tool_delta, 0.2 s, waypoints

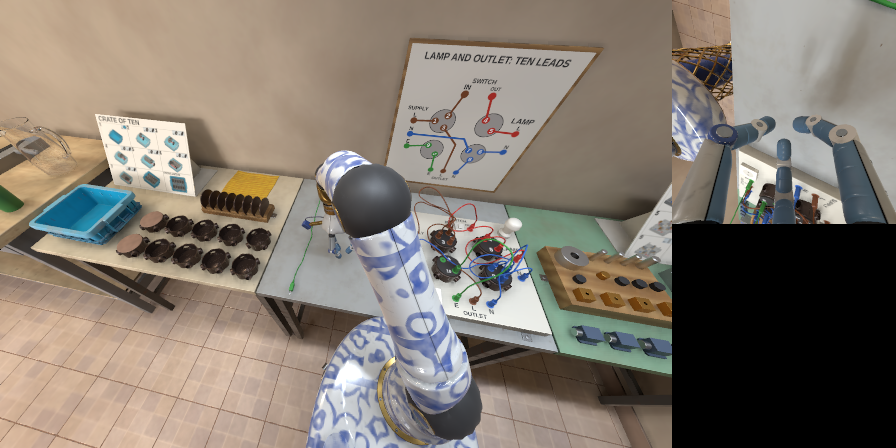R 18 616 380, 14 94 -32, 45 23 86, 24, tips 0 -20 147, 17 10 146, -17 10 147. Base. Head 12 52. Camera 716, 0 78 62, 100 0 0

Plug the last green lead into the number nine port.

R591429512543508466499t500500500i500500500m499500500 B500500500
